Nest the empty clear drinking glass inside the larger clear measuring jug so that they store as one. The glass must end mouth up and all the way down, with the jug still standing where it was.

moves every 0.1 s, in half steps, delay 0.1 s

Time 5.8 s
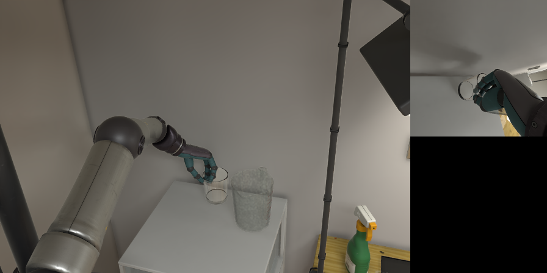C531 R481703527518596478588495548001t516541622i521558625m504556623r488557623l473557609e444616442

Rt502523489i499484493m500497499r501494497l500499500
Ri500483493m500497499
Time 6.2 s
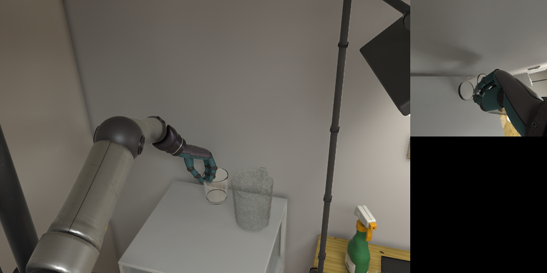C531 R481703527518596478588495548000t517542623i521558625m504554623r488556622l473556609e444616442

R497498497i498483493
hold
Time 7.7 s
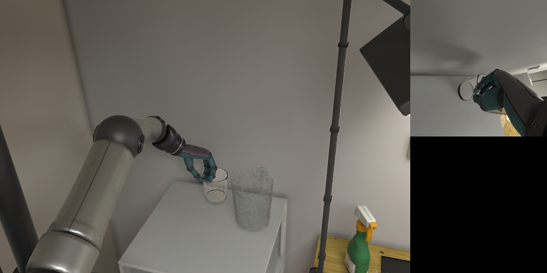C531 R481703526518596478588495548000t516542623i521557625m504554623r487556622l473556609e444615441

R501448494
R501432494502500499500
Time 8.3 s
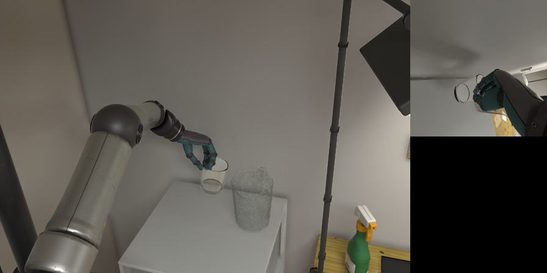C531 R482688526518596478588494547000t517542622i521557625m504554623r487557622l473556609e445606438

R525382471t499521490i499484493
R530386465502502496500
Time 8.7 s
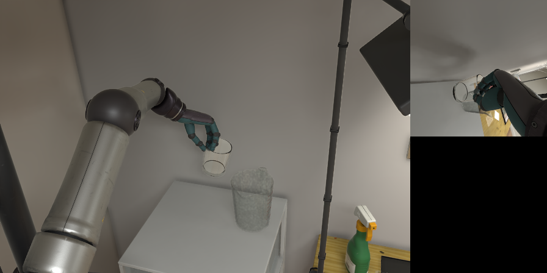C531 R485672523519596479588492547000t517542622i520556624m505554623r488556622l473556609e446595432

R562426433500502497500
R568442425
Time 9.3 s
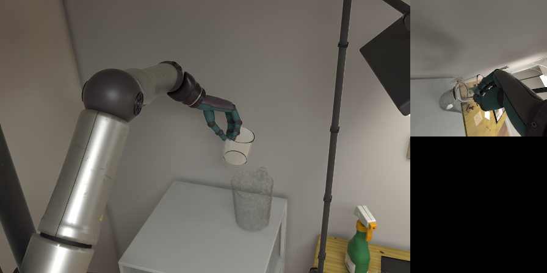C531 R501654506520596480589491545000t517542622i519556624m505554623r488556622l473556609e451580417

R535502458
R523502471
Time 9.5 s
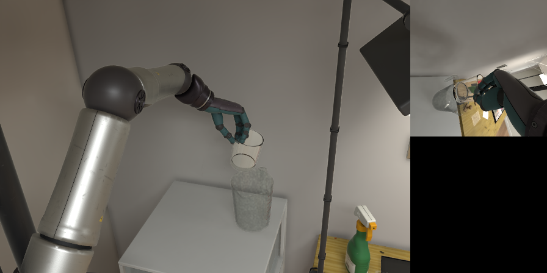C531 R505654502521596480589491545000t516542622i519556624m505554623r488556622l473556609e453578414

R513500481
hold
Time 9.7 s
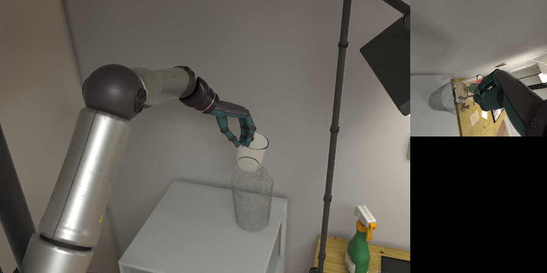C531 R508655499521596479589490545000t516542622i519556624m505554623r488556622l473556609e453577413

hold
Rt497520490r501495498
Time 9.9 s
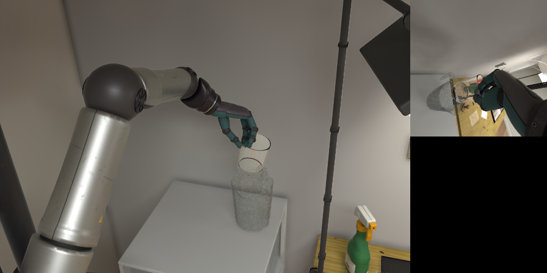C531 R510655497521596479589490544000t516542622i519556624m505554623r488556622l473556609e454577412

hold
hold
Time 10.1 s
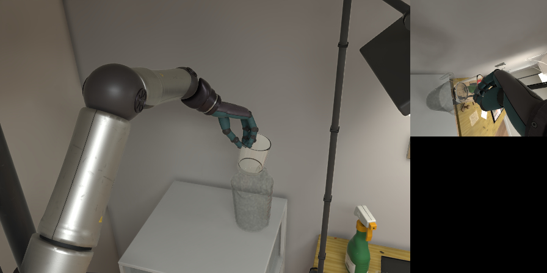C531 R510655497521596479589490544000t516542622i519556624m505554623r488556622l473556609e454577412

R497504500
R497514500e511510507
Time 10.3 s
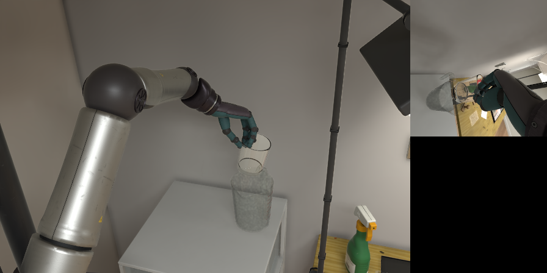C531 R510655497521596479589490544000t516542622i519556624m505554623r488556622l473556609e454577412

R497532500e510516512
R498548501
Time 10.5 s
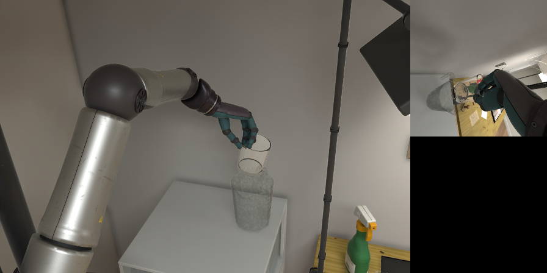C531 R510655497521596479589490544000t516542622i519556624m505554623r488556622l473556609e454577412

R498562501
R497574503
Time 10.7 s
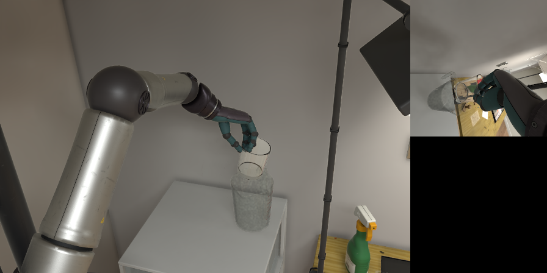C531 R510660498521596479589490544000t516542622i519556624m505554623r488556622l473556609e455578413

R497578500500500500500
R497578500498500501500
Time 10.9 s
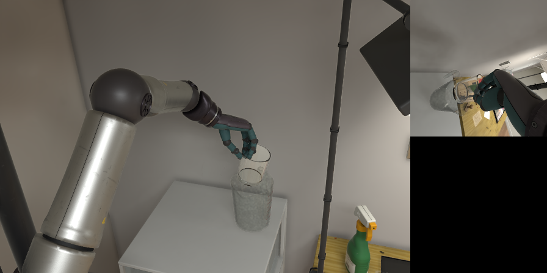C531 R510664498521596479589490544000t516542622i519556624m505554623r488556622l473556609e455580415

R496574498498500504500
R499568498497500505500
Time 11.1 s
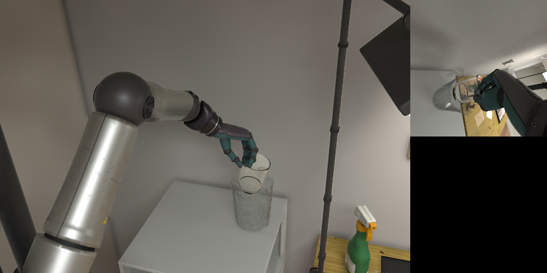C531 R510673498521596479589491544000t516542622i519556624m505554623r488556622l473556609e456583418

R500562497498500510500t497520491
R502556496496500514500
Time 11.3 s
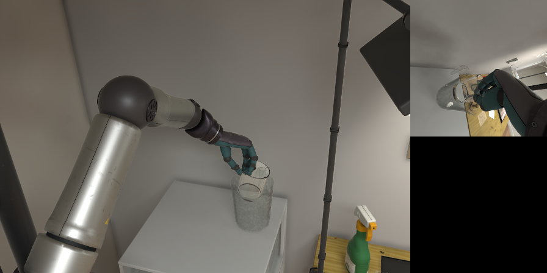C531 R509679498519596478589492545000t516542622i519556624m505554623r488556622l473556609e457586420

R502552496496500517500
R503548497494500521500
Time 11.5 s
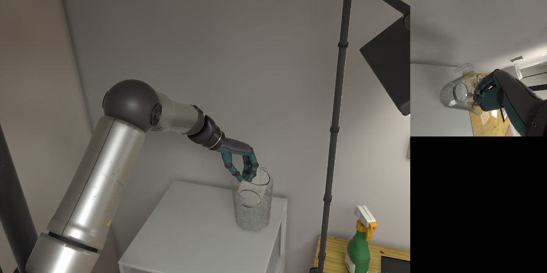C531 R510684498516596477589496544000t516542623i519556624m505554623r488556622l473556609e459588421

R506544501492500525500
R507540499490500529500
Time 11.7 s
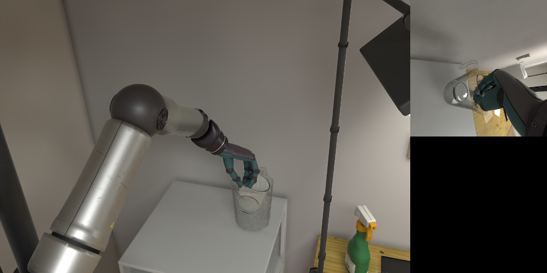C531 R510688498511596475590502545000t516542623i519556624m505554623r488556622l473556609e461591422

R507536499490500532500
R504532499491500533500
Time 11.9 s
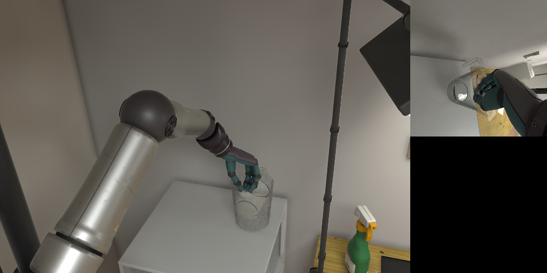C531 R510692498503596472589510544000t516542623i519556624m505554623r488556622l473556609e465595423

R502528499493502532500
R499526498494502531500
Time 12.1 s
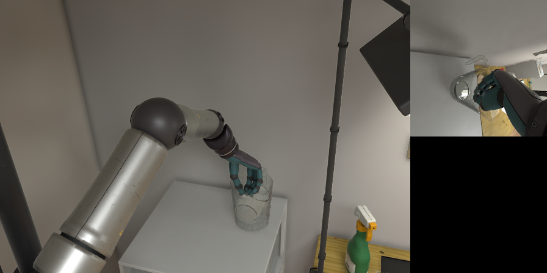C531 R510695498494595469588520544000t516542623i519556624m505554623r488555621l473556609e469599423

R496524498496502524500
R497524497497502518500
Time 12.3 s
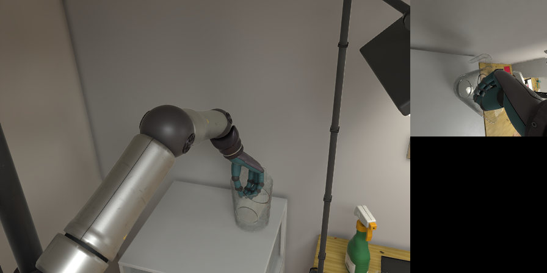C531 R510697498485593467586529543000t516542623i519556624m505553622r488554621l473556609e472603423

R497522497499502511500
R499518496r500499500
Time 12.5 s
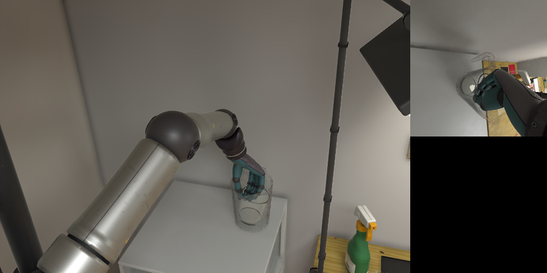C531 R510699498479592467584534542000t516541623i519555624m505552622r488553620l473556609e474606423

R499514496500500503500t496523489
R499510496
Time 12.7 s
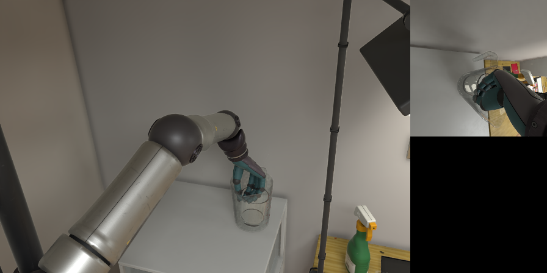C531 R510701498477591466583536542000t516540624i519555624m505552622r488553620l473556609e475607423

hold
hold
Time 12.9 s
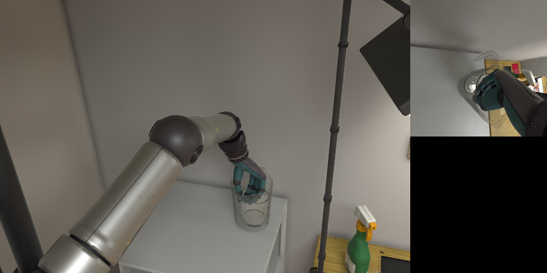C531 R510701498477591466583536542000t516540624i519555624m505552621r488553621l473556609e475608423

hold
Rt497518492i501489495m500499499
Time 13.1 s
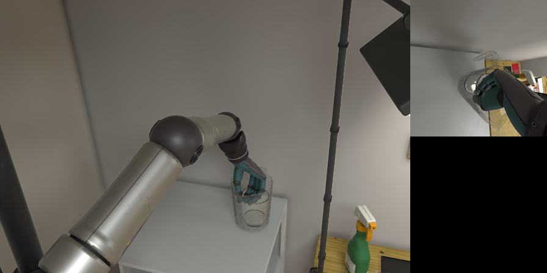C531 R510702498477591466583536542000t516540624i519555624m505552621r488554621l473556609e475608424

R499502496t499506498i501496499m500499500r500499500
R502498496t500499500i500501500m500501500r500501500l500501500
R503496497t499498500i499503500m500504501r500503500l500503500
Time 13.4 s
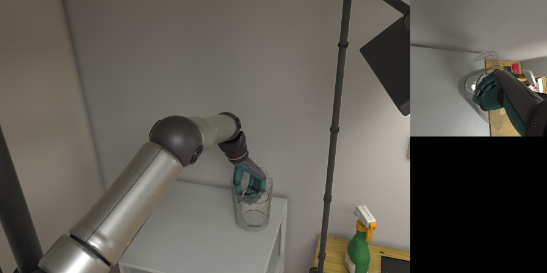C531 R510702498477591466583536542000t517539624i519555624m505551621r488554621l473556609e475608424

R503492497m500502500
R502490499
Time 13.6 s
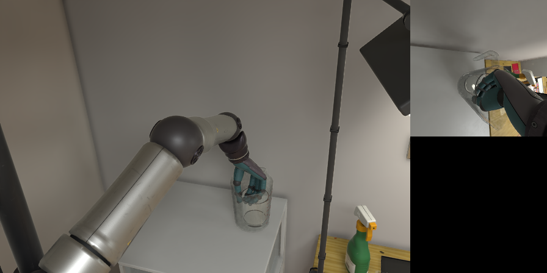C531 R510702498477591466583537542001t517538624i519556624m505552621r488554621l473556609e475608423

R500486497
R499484498
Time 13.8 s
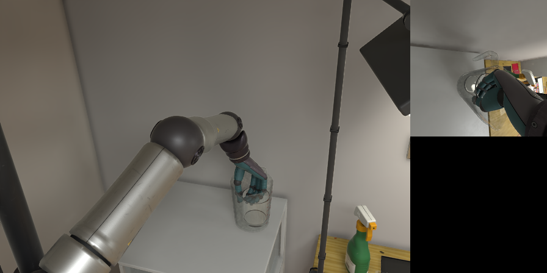C531 R511701498477591466583537542004t517537624i519558624m505554622r488556621l473558609e476608423

R499474498i500498500
R499464498t500499499i500499500m500501500r500501500l500501500
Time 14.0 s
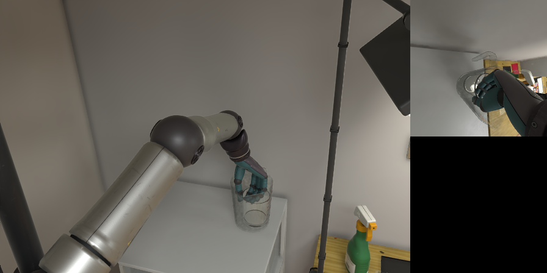C531 R511700498477591466583537542004t516537624i518558624m505554621r488557621l473559609e476607423

R502446499e504488492
R503434497t500493500i500505500m500506501r500508500l500508500e501482489
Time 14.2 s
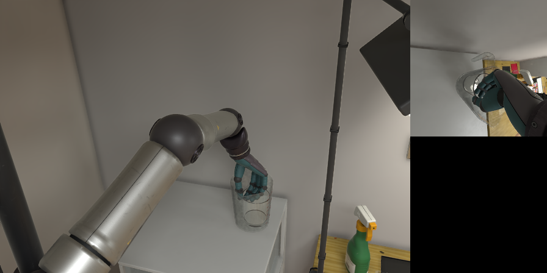C531 R511699498477591466583537542004t516537624i518557624m505553621r488557621l473559609e475606423

R502420496t499483501i501516501m500514502r500514500l500514501
R498412491502500496500t499492501i502508501m500510503r499509501l500508500
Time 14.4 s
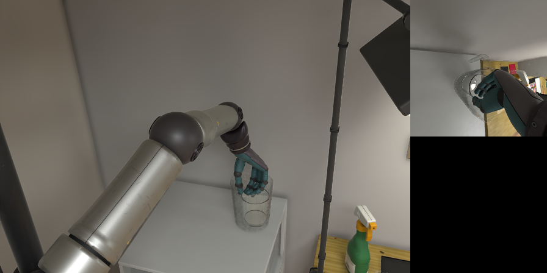C531 R511694498477591466583537542004t516536623i518557624m505554622r488557621l473560609e476605421

R489406481502500490500t499485501i502516501m500518503r499516501l500514500
R478406467504500483500t500496500i501504500m500507501r499505500l500505500
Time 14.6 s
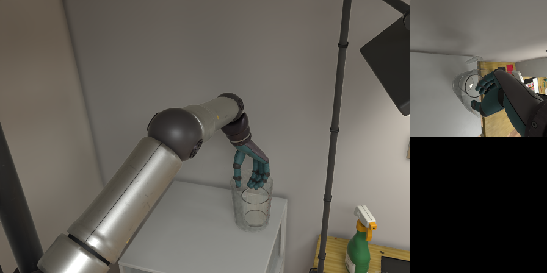C531 R512686498477591466583536542027t515525624i519568625m505565623r488568621l472570609e475601420

R466410450506500479500t500485500i501515500m500515501r500512500l500515500
R455416433506500479500t500498500i500502500m500503500r500502500l500505500
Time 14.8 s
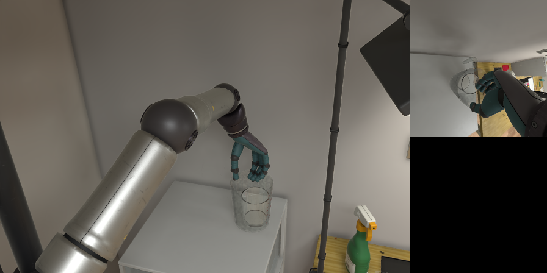C531 R511680497480592467584534542035t515521625i520572625m504571625r487574622l472575609e473594417

R448428418506500479500t500487500i500513500m500514500r500513500l500512499
R442438411505500481500t500479500i500521500m500520500r500519500l500514496
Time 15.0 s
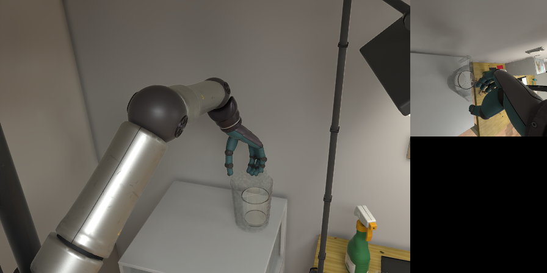C531 R509673493485594469586528543047t515515625i521578625m504577625r487578622l472582610e469585411

R443450415503500485500t500475499i500526499m500526500r500522500l500518494
R450460424503500487500t500482498m500519500r500516500
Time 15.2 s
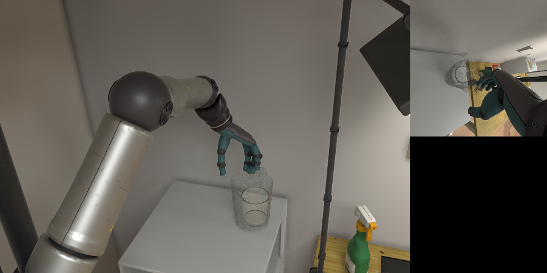C531 R504666484492595471588520543067t515506625i521588626m504587626r487588622l472590609e463576405

R461470444r500509499l500507497e468458451
R474480459501500494500r500506499l500504498
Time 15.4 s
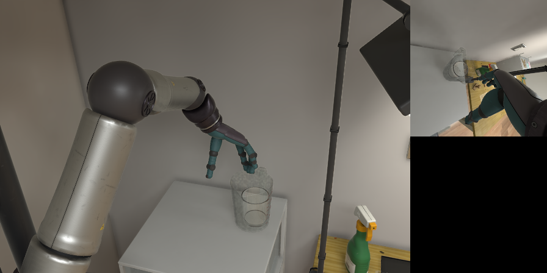C531 R499662478496596472589516543096t515491624i521605625m504603626r487601622l472600604e458570399

R485488476
Rr500502500
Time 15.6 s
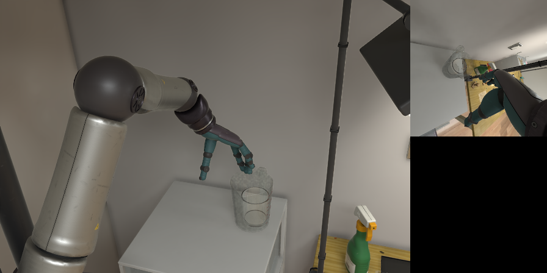C531 R497661474498596473589515544096t515489623i521605624m504606626r487604622l472602603e456567395

hold
hold
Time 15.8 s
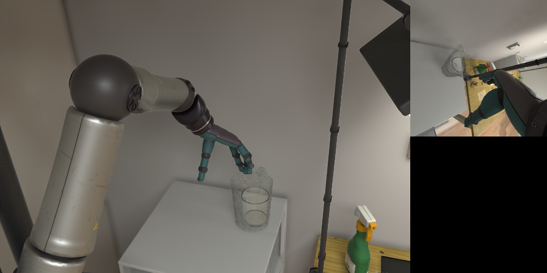C531 R496660472499596473589514544096t515488623i521605624m504606626r487607621l472604602e455566394

hold
hold
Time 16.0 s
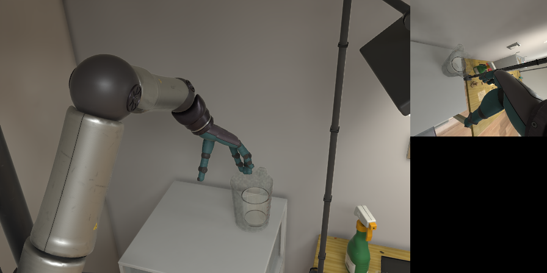C531 R496660472499596472589514543096t515488623i521605624m504606626r487607621l472604602e455566394

hold
hold
